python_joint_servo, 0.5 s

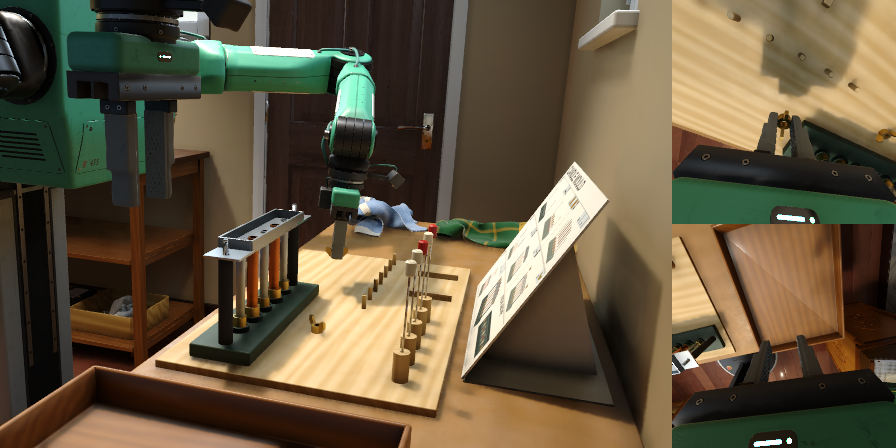R joints 114 80 -101 109 -82 100 -147, 485 -476 294, 0 0 -100, -6 -100 0, 34. L joints 92 37 -110 113 -91 72 -88, 489 135 86, -8 -3 -100, 30 -95 0, 17. Torso joints 644. Base. Camera 778 -922 387, -26 94 -22, 96 28 4
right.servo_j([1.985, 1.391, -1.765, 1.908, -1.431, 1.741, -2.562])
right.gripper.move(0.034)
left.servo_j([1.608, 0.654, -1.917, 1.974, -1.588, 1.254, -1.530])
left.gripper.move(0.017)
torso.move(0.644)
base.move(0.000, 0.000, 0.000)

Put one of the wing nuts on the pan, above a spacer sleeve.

right.servo_j([1.984, 1.390, -1.765, 1.907, -1.431, 1.741, -2.562])
left.servo_j([1.774, 0.634, -1.832, 2.089, -1.427, 1.319, -0.910])
left.gripper.move(0.000)
